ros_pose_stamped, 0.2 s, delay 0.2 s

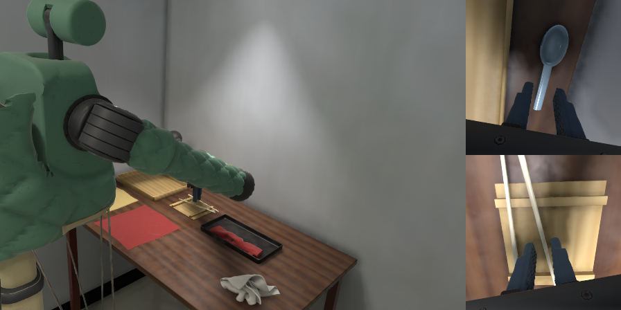R 786 154 57, 0 -1 -100, -98 -19 0, 20. L 942 460 55, 26 0 -97, 97 -3 26, 27. Base. Camera -443 -1088 957, 71 60 -35, 67 -74 9
right_pose: {position: {x: 0.7857, y: 0.1540, z: 0.0566}, orientation: {x: 0.772, y: -0.636, z: 0.002, w: 0.002}}
right_gripper: {position: 0.0202}
left_pose: {position: {x: 0.9416, y: 0.4602, z: 0.0554}, orientation: {x: 0.711, y: 0.691, z: 0.092, w: 0.092}}
left_gripper: {position: 0.0274}
base: {forward: 0.0000, left: 0.0000, turn_left: 0.000}

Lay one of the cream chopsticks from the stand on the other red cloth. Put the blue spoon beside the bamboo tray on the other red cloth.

right_pose: {position: {x: 0.7857, y: 0.1545, z: 0.0422}, orientation: {x: 0.772, y: -0.636, z: 0.002, w: 0.002}}
right_gripper: {position: 0.0197}
left_pose: {position: {x: 0.9458, y: 0.4598, z: 0.0390}, orientation: {x: 0.711, y: 0.691, z: 0.092, w: 0.092}}
base: {forward: 0.0001, left: 0.0000, turn_left: 0.000}
